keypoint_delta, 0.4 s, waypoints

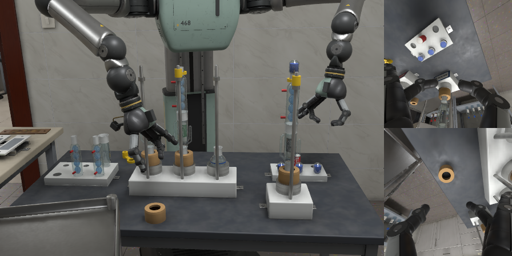R -121 430 1068, 31 94 -14, 44 -1 90, 73, tips 0 -46 145, 23 101 131, 0 45 146, -23 103 129. L 412 408 1275, -17 97 -18, 75 1 -66, 35, tips 0 27 129, 23 -100 131, 0 -25 130, -23 -102 129. Base. Camera 611, -1 31 95, 100 3 0

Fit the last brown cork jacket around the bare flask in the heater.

R503627506479499492509500485t500501500i500502498m500499500r500501500 L500500500504500497497500503t500500500i500497497m500499500r500501500 B500500500
